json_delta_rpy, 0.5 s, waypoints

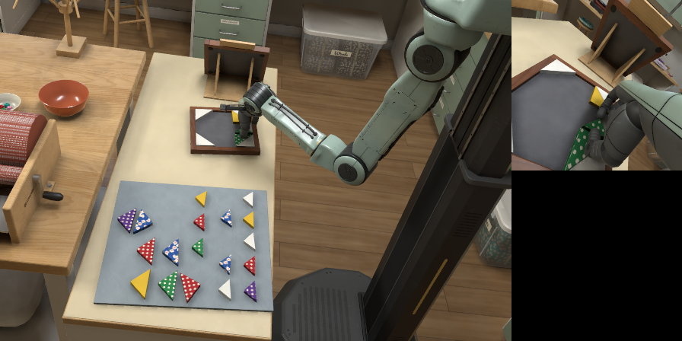R 465 -354 25, 0 0 -100, 4 -100 0, 13, tips 23 34 129, 23 78 131, 8 53 80, -13 50 72. Base. Camera 514 1056 1169, -6 -73 -68, -99 -4 13

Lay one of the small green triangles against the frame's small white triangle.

{"arm": {"position": {"x": 0.0, "y": 0.0, "z": 0.1}, "grip": 0.15, "thumb": {"thumb_x": -0.1, "thumb_y": -3.7, "thumb_z": 0.0}, "index": {"index_x": -1.0, "index_y": 4.6, "index_z": 0.0}, "middle": {"middle_x": 0.0, "middle_y": -1.0, "middle_z": 4.0}, "ring": {"ring_x": 0.0, "ring_y": -1.0, "ring_z": 3.0}}, "base": {"forward": 0.1, "left": 0.0, "turn_left": 0.0}}
